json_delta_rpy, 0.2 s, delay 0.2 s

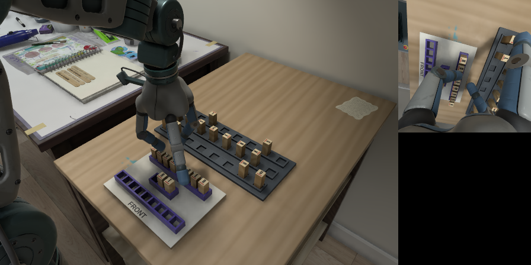R 520 -32 83, 0 0 -100, 86 -50 0, 21, tips 0 -20 157, 123 0 139, 0 20 157, -123 0 139. Base. Camera 236 -398 499, 54 53 -65, 68 -73 -3

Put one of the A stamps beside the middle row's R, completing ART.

{"arm": {"position": {"x": 34.6, "y": 20.3, "z": -0.5}, "rotation": {"roll": -0.2, "pitch": -0.3, "yaw": -17.9}}}
